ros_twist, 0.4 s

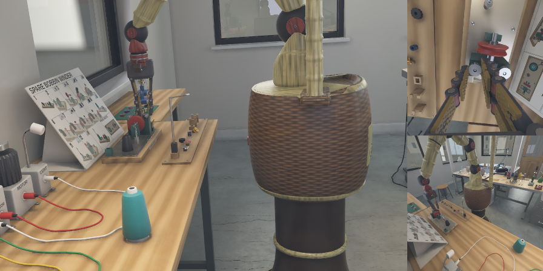R 578 -3 110, 0 -1 -100, 95 32 -1, 23. Base. Camera -76 1525 471, 27 -92 -28, -96 -26 -7

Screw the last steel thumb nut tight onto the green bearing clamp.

twist: {linear: {x: -0.001, y: -0.001, z: 0.000}, angular: {x: 0.00, y: -0.02, z: -1.88}}
gripper: {position: 0.014}
cmd_vel: {linear: {x: 0.000, y: 0.000}, angular: {z: 0.000}}
